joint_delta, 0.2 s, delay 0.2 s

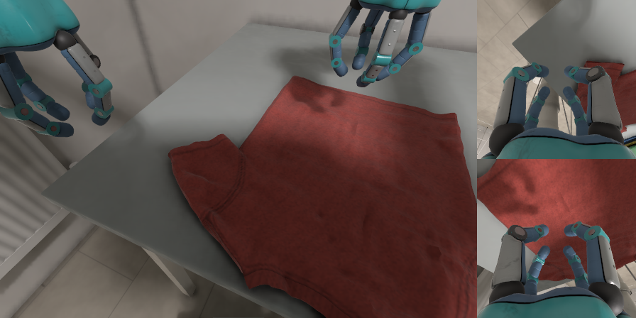R joints 94 49 -102 102 -83 63 81, 451 -172 113, 1 1 -100, -98 22 -1, 34, tips 0 -24 123, 24 0 123, 0 24 123, -24 0 123. L joints 97 55 -106 124 -91 59 75, 356 178 111, -1 -2 -100, 98 -19 0, 34, tips 0 24 123, 24 0 123, 0 -23 123, -23 0 123. Torso joints 464. Base. Head 0 48. Camera 156 0 255, 67 0 -74, 0 -100 0

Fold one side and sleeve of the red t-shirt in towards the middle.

R480431513380507508352501t500500499i500500500m500500500r500500500 L491444505455500499334499t500500499i500500500m500500500r500500500 T499 B500500500 E500500
